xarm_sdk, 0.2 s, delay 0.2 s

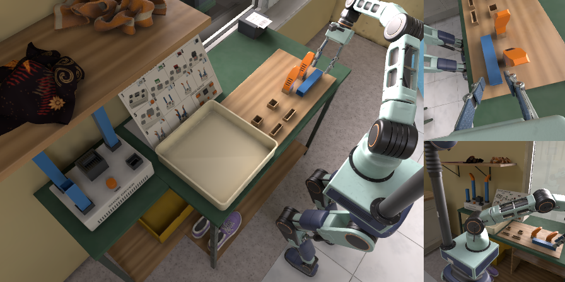R 421 -375 69, -1 54 -84, 100 1 -1, 54. Base. Camera 92 756 1095, 36 -41 -84, -75 -66 0
arm.set_servo_cartesian([420.9, -375.1, 68.8, -179.5, -32.7, 90.2])
arm.set_gripper_position(332)
base.move(0.0, 0.0, 0.0)

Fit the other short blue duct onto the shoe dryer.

arm.set_servo_cartesian([421.2, -363.8, 37.1, -179.6, -32.6, 90.2])
base.move(0.1, 0.0, 0.0)
